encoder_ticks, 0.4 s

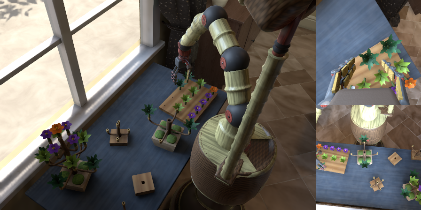R joints 38 39 24 84 0 34 -6, 525 -379 122, 0 1 -100, -53 -85 0, 89. Torso joints 252. Base. Camera -83 839 1390, 36 -56 -75, -82 -56 3
2476,2489,2316,3004,2054,2432,1977,89,252,0,0,2048

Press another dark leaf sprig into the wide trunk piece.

2475,2521,2329,2988,2047,2401,1984,89,252,0,0,2048
